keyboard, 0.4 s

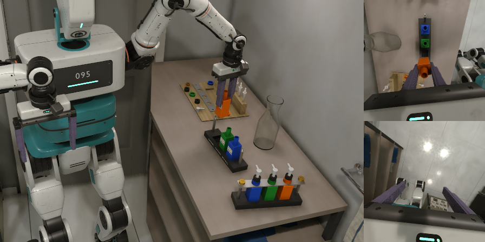R -298 831 955, 0 100 0, -87 0 -49, 128. L 251 897 1391, 0 100 0, -84 0 -53, 37. Base. Camera 1088, 6 58 81, 100 -10 0

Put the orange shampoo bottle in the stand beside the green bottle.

L> d3 f69 s15 e6 x4
